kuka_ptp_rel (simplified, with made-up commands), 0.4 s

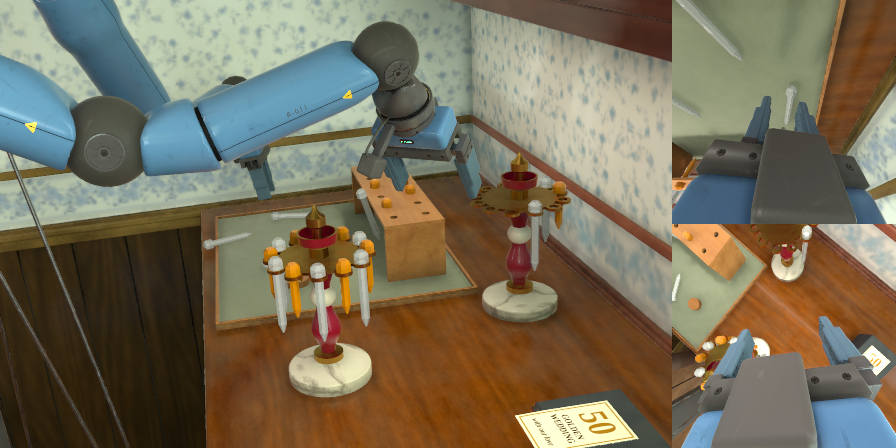R joints -34 52 54 24 -84 -46, 615 254 301, 8 54 -84, 99 -14 0, 94. L joints 94 28 66 9 -90 103, 78 755 87, 15 7 -99, -28 96 3, 36. Torso joints 781. Base. Camera 897 -709 637, -38 85 -36, 92 38 -8

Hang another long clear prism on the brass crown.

L: PTP_REL {A1 0.33, A2 3.72, A3 -7.79, A4 -1.43, A5 2.45, A6 4.46}
